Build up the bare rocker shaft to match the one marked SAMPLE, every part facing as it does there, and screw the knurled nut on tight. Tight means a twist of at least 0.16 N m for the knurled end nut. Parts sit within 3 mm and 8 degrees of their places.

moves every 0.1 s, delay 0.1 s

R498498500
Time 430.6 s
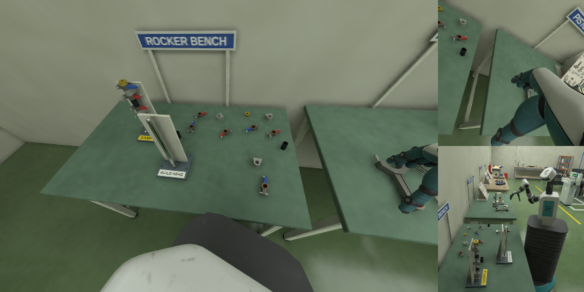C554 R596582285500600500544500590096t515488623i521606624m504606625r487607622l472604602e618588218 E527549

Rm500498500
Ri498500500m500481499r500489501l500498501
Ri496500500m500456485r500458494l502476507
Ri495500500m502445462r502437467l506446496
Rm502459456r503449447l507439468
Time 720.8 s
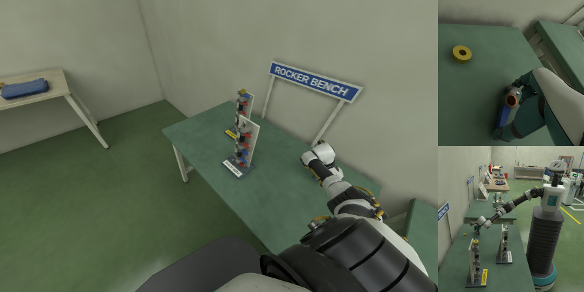C546 R647675361500600500595500470058t515497625i515597626m507544569r490540561l479539556e596605293 E474544

Rm500500497l500500498
Ri500484502m500500497r500501497l500501498
R499498498
Rm500500497r500501498l500501498
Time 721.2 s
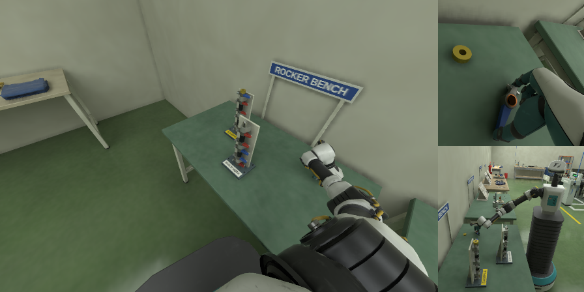C546 R647675361500600500595500470058t515497625i515596626m507544565r490541558l479540553e596605293 E474544

hold
hold
R499490498i500483502m500501499r499501499l500501499
R497481500500499500500
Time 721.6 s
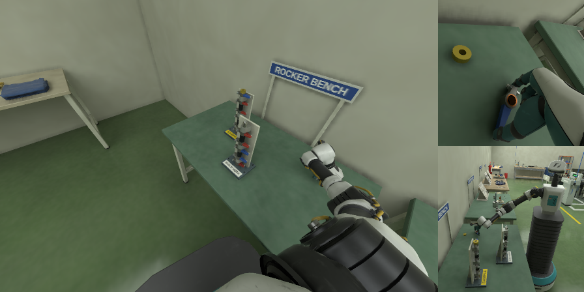C546 R647675361500600500595500470058t515497625i515597626m507544563r490541557l478541552e596605293 E474544

R487472507499492502500
R473468515496485504500
R459466522494476505500
R450466526493471505500
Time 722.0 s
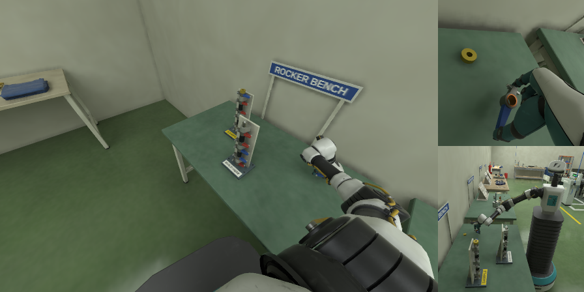C546 R639665365497600496599503484058t515498625i515597626m507545562r490542556l478542551e603597291 E474544

R447465526493469505500
R447462526494468505500
R448459524495467504500
R449458522496469504500
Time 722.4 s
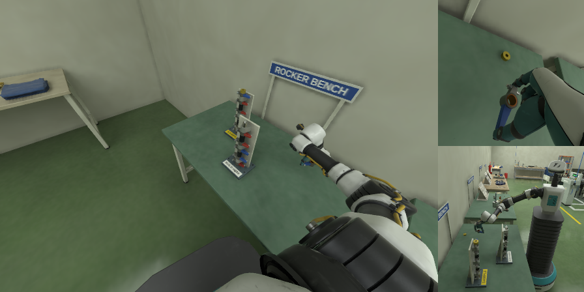C546 R618651375495599484596510528058t515498625i515597626m507545562r490542556l478542551e604594293 E474544

R450455521498469504500
R452454520499470504500
R454452519500470504500
R453452518501470505500
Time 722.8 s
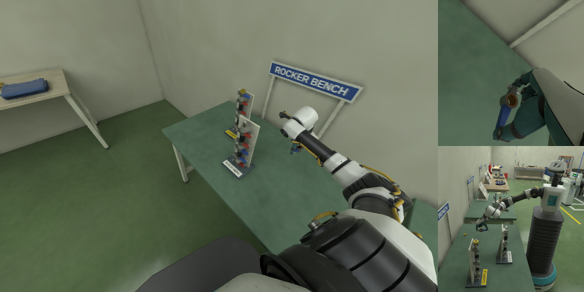C546 R600635382498598480577515562058t515498625i515597626m507545562r490542556l478542551e602593297 E474544

R453452515503470505500
R451452514503469506500
R450455510503468507500
R447457507504467508500
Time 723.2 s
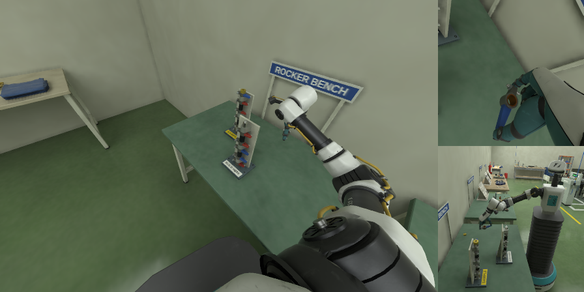C546 R578614390499598482537517591058t515498625i515597626m507545562r490542556l478542551e595593306 E474544

R446461502505466507500
R446464498505465506500
R448469492505465504500
R449472488506465504500
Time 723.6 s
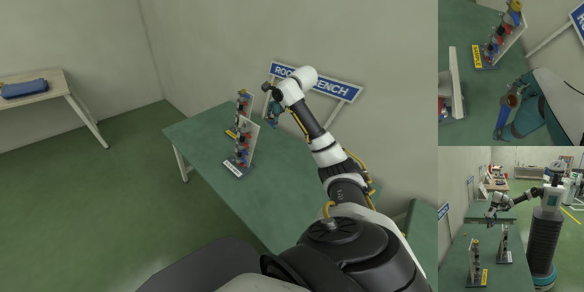C546 R556599390498599488487512598058t515498625i515597626m507545562r490542556l478542551e588594312 E474544

R456478486506469503500
R463483485506473502500
R470489486505477501500
R475492487504482500500
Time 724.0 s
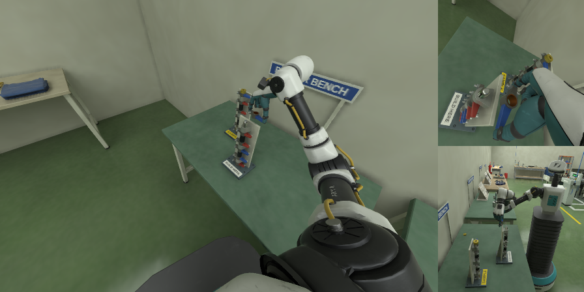C546 R539591385499600496446503584058t515498625i515597626m507545562r490542556l478542551e584594315 E474544

R482496489503487500500
R488499492502491500500
R494500495
hold
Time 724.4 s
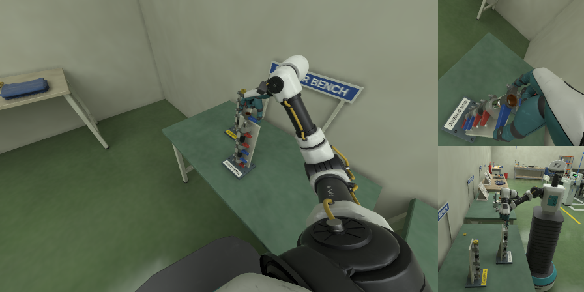C546 R533590382500600500433500574058t515498625i515597626m507545562r490542556l478542551e583595315 E474544

hold
hold
hold
R499502500500500498500
R499507501500501496500
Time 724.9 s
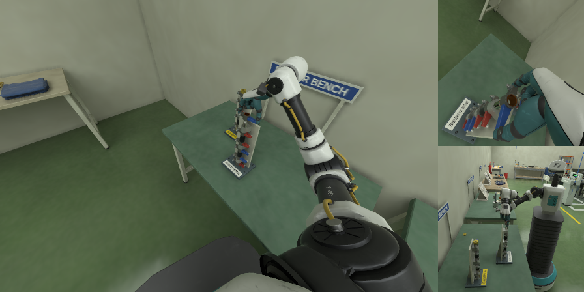C546 R533591381500600500432500574058t515498625i515597626m507545562r490542556l478542551e582596315 E474544

R498507500
R498505499
R499504498t499520501i501482502r500501499
R500504498
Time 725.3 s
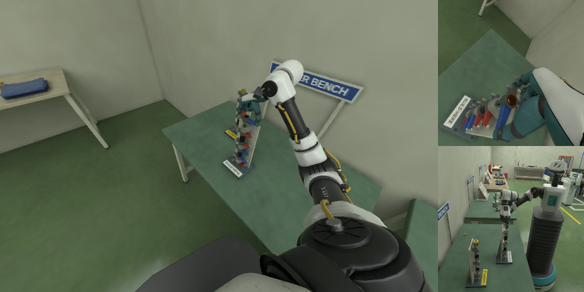C546 R533595382503600499433503574058t515498625i515597626m507545562r490542556l478542551e580599315 E474544

R499503499
R499503499
hold
hold
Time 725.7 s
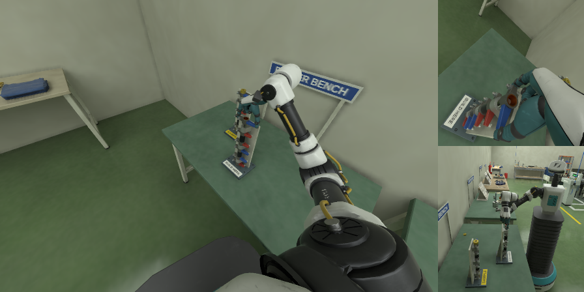C546 R532597382503600499433503574058t514498625i515597626m507545562r490543556l478542551e580600314 E474544

hold
R499502499t501520501i500483502
R499507499
R499509499
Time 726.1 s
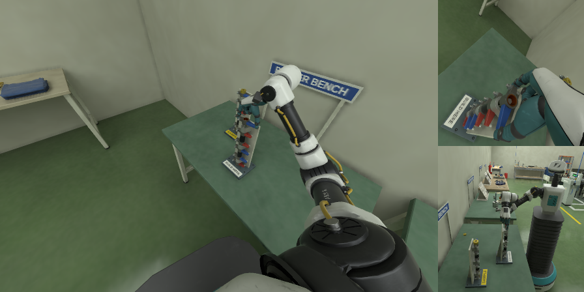C546 R533598382503600499433503574058t514498625i516597626m507545562r490543556l478542551e581600313 E474544

R500506499
R499502499
hold
hold
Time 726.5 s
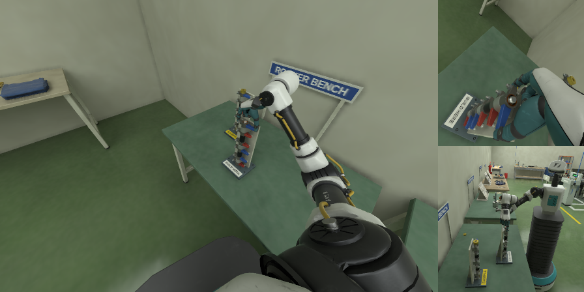C546 R533601382503600500433503574058t515497625i516597626m507545562r490543556l478542551e582601312 E474544

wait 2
R500499499t501515501i500487502
Rt500505501i500496501
Rt500499500i500501500
Rt500497500i500502500
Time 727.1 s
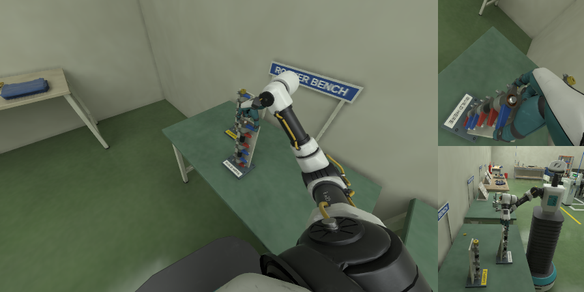C546 R533601382503600500433502574061t515496624i515599626m507545562r490543556l478542551e582601312 E474544

R499499499t500495500i500503499
Rt500492498i500505498m500499505r500500503l500498504
Ri500506498m500498507r500499503l500499503
Rt500497499i500508497m500499508r500498507l501498506
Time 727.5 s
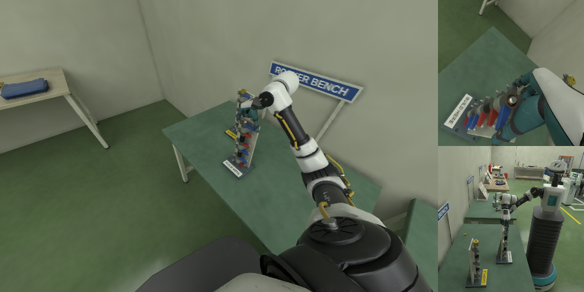C546 R533601382503600500433502574068t515489623i515601625m507544565r490542557l478540553e582601312 E474544

Rm500500506r500499503l501499504
Ri500503499m500500505l500500503
Ri500501499r500500502l500500502
Ri500501500
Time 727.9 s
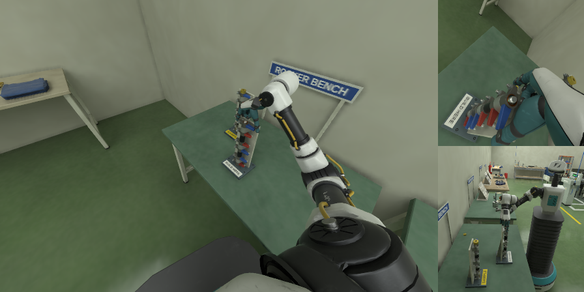C546 R533602382503600499433503574071t515488623i515605624m507543574r490541562l478540557e582601312 E474544

hold
Rr500500502l501500501
Rr500500502
hold
Rr500499501
hold
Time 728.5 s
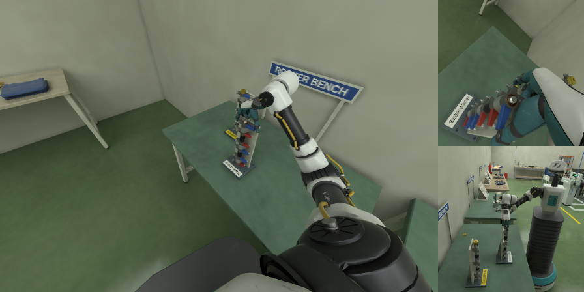C546 R533602382503600500433503574072t515488623i515605624m507543574r490540566l479539559e582601312 E474544

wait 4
R499497499
R499493498
R499487498
R499481499
R499478499
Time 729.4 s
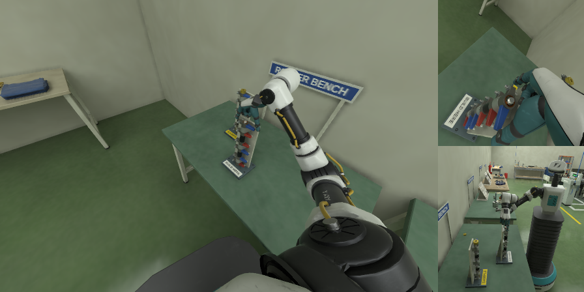C546 R533598382503600500433503574072t515488623i515605624m507543574r490540566l479539559e581600313 E474544

R499481499
R499486499
R499492499
hold
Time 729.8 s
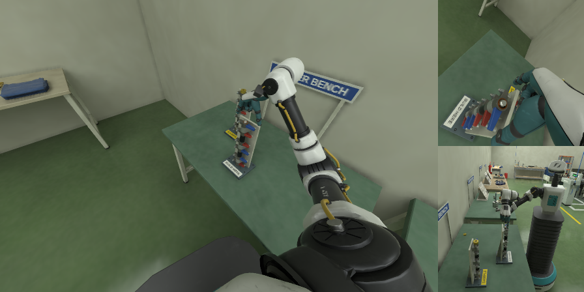C546 R533592382503600499433503574072t515488623i515605624m507543574r490540566l479539559e579598316 E474544

hold
R499498498
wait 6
Ri502500500m499500507
Ri505500500m498505525
Ri507501500m498530544
